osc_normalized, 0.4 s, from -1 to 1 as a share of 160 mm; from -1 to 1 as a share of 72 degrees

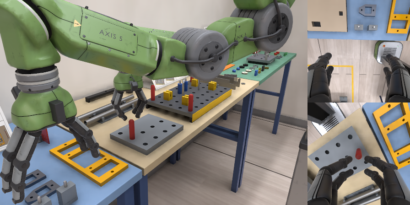R 437 213 969, 0 0 -100, 50 87 0, 28, tips 19 -22 147, 18 22 146, -18 22 147, -18 -22 146. L 255 586 1052, 0 0 -100, 0 -100 0, 126, tips 18 74 147, 18 -74 147, -18 -74 147, -18 74 147. Base. Camera -111 759 1322, 58 -72 -38, -78 -63 -1

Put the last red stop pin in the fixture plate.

[0.004, -0.001, -0.111, 0.000, 0.000, 0.000, 0.56, 0.000, 0.000, 0.000, 0.000, 0.000, 0.000, 0.000, 0.000, 0.000, 0.000, 0.000, 0.000, 0.000, 0.000, 0.000, 0.000, 0.000, 0.000, -1.00, 0.000, 0.000, 0.000, 0.000, 0.000, 0.000, 0.000, 0.000, 0.000, 0.000, 0.000, 0.000, 0.000, 0.000, 0.000]
